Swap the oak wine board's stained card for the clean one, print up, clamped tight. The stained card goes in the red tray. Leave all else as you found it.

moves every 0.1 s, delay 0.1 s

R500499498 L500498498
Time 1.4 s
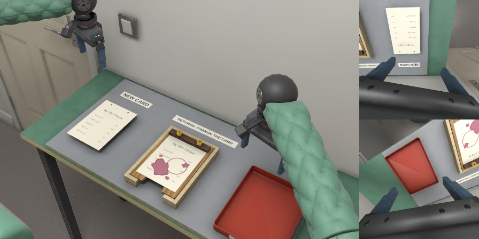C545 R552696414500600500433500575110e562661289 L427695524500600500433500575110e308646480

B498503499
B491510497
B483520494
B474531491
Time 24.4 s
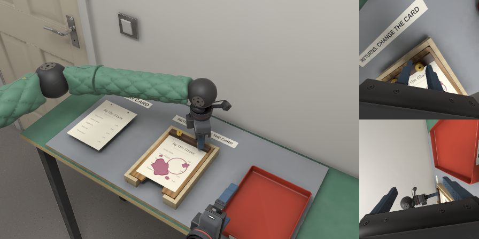C545 R531713393555516582491599487110e490704222 L516742470500600500510500401030e394700503

hold
hold
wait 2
L499498500499489500500e506499495
L499498500499476500500
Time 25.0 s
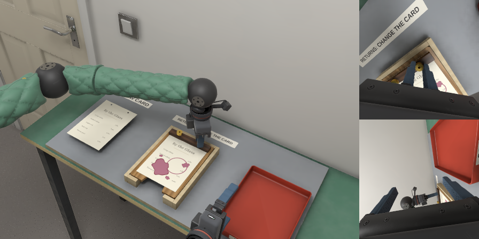C545 R531713393555516582491599487110e490704222 L516742470500600500510500401018e394700502

L499498500500460500500
L499498500500448500500
L498498500500442500500e508504494
L498498500500441500500
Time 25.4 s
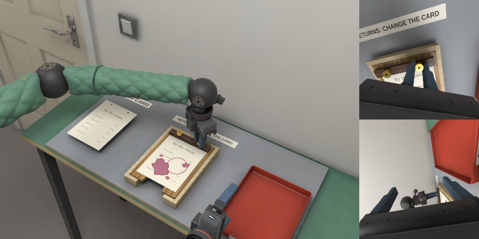C545 R531713393555516582491599487110e490704222 L516742470500600500557500418018e394700502

L498498500500440500500
L498498500500440500500e507506494
L498498500500441500500
L498498500500441500500e507505494
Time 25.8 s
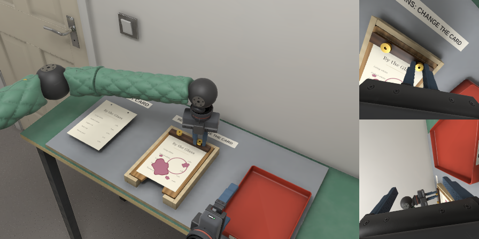C545 R531713393555516582491599487110e490704222 L516742470500600500599500488018e394701502

L498498500500440500500
L498498500500441500500e507505494
L498498500500440500500
L498498501500441500500e505504495
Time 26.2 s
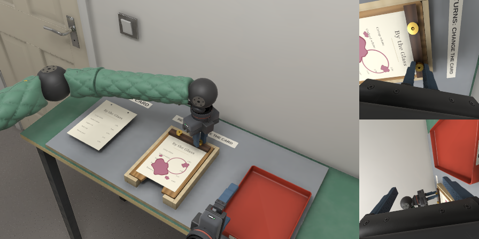C545 R531713393555516582491599487110e490704222 L516742470500600500576500566018e394703502

L498498500500441500500
L498498500500441500500
L498498500500440500500e506507494
L498498500500441500500
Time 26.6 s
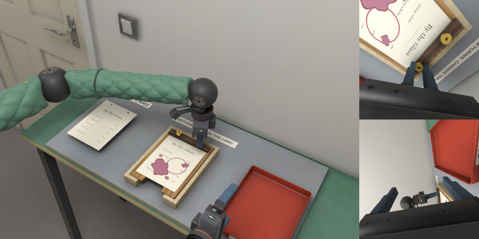C545 R531713393555516582491599487110e490705222 L516742470500600500503500600018e395704502

L498498500500441500500
L498498500500440500500e506507494
L498498500500440500500
L498498500500442500500
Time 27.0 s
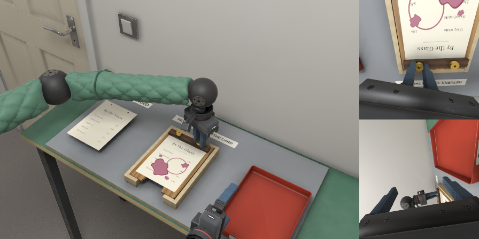C545 R531713393555516582491599487110e490705222 L516742470500600500427500568018e395706501

L499498500500440500500e508506493
L499498500500440500500
L499498500500441500500
L498498500500442500500e508508493
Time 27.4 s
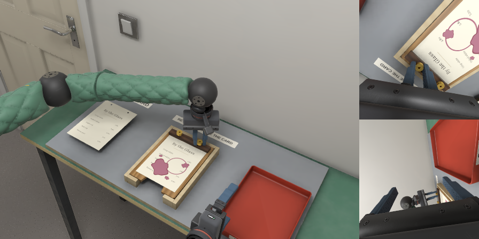C545 R531713393555516582491599487110e490705222 L516742470500600500400500493018e395708501

L498498500500454500500
L498498500500465500510
L498498500500482500509
L498498500500493500500
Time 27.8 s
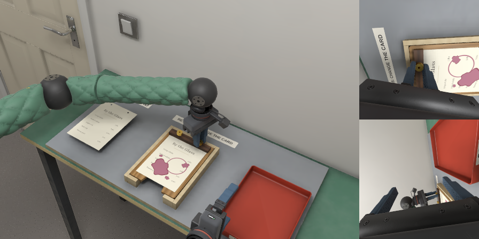C545 R531713393555516582491599487110e490705222 L516742470500600500426500432018e395711500

hold
hold
hold
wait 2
L499498500500511500500
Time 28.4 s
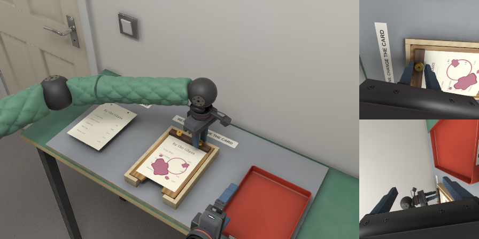C545 R531713393555516582491599487110e490705222 L516742470500600500431500428027e395711500

L499498500500524500500
L499498500500540500500e505495496
L498499500500551500500
L498498500500558500500
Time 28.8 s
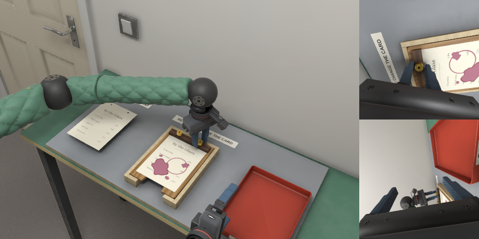C545 R531713393555516582491599487110e490705222 L516742470500600500412500453027e395710500

L498499500500559500500e506495496
L499498500500559500500
L499498501500560500500e505495496
L498498500500559500500
